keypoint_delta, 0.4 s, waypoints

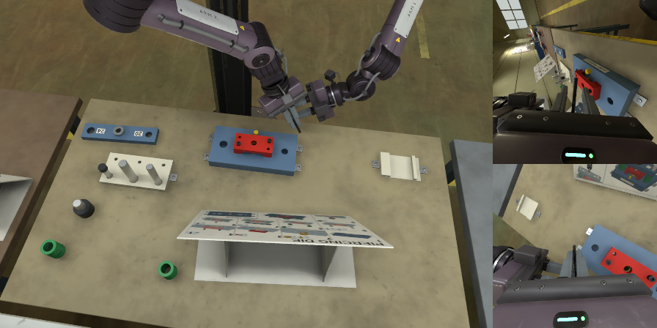R 129 756 526, 43 88 -21, -83 29 -47, 5. L 116 774 572, -90 41 -14, 43 87 -22, 28. Base. Camera 902, 0 89 47, 100 1 0

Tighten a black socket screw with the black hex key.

R499500500496501498504499503 L517492502500501500500501500 B500500500
